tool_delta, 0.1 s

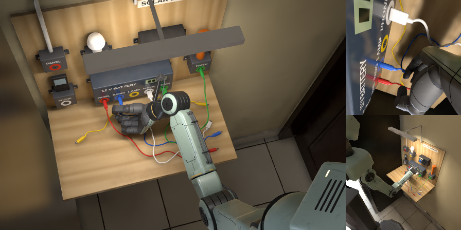R -109 1403 663, -98 20 7, 20 98 -3, 10, tips 22 36 129, 24 77 131, 8 53 90, -13 49 79. Base. Camera 2405, 6 90 43, 100 -7 0

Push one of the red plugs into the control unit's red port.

R503500508497498497501t500500500i500500500m500500500r500500500 B500500500
